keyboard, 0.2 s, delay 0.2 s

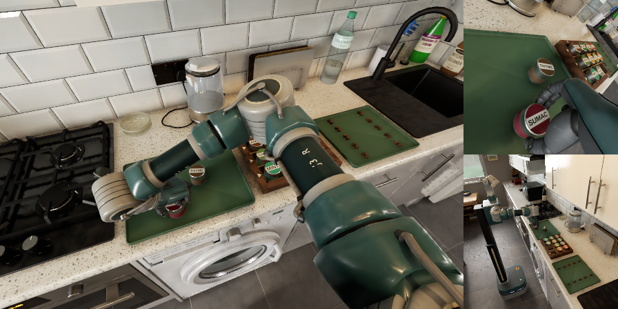R -162 545 294, 0 100 -1, 59 0 81, 53, tips 15 12 125, 24 80 125, 6 79 126, -10 40 66, -22 39 60. Base. Head -20 49. Camera 1508, 0 75 66, 100 0 0

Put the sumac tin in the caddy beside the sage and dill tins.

> x20 thumb 0 -3 0 index -1 2 0
